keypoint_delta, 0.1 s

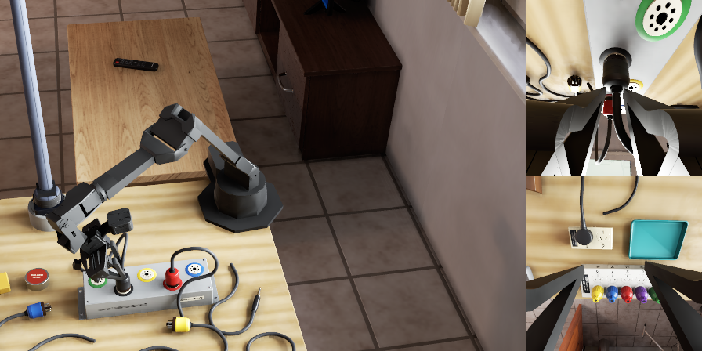R -787 1258 1013, 0 100 0, 96 0 28, 66. L -236 1352 1258, 54 83 13, -24 0 97, 19. Camera 2239, 3 65 76, 100 -5 0

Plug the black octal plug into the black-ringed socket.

R500500500500500500500500500 L501500499498500507503499489
